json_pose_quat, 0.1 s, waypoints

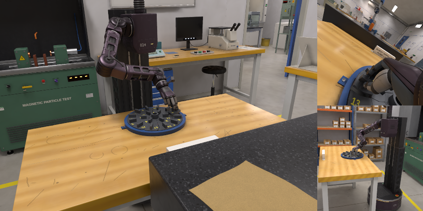R 480 -72 51, 25 12 -96, 94 -25 21, 5, tips 13 30 104, 21 47 106, 5 48 105, -9 36 47, -18 35 43. Base. Camera 1361 -725 497, -79 50 -36, 55 84 -3
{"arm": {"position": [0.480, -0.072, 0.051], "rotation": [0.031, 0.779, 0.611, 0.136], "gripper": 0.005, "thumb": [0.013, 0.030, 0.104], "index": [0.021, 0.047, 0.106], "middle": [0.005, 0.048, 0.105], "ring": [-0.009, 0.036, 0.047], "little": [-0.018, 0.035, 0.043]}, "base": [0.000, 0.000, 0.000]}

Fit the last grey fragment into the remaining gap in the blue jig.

{"arm": {"position": [0.476, -0.073, 0.045], "rotation": [0.030, 0.776, 0.616, 0.132], "gripper": 0.000, "thumb": [0.014, 0.042, 0.100], "index": [0.018, 0.039, 0.103], "middle": [0.005, 0.044, 0.103], "ring": [-0.008, 0.035, 0.048], "little": [-0.018, 0.033, 0.044]}, "base": [0.000, 0.000, -0.001]}
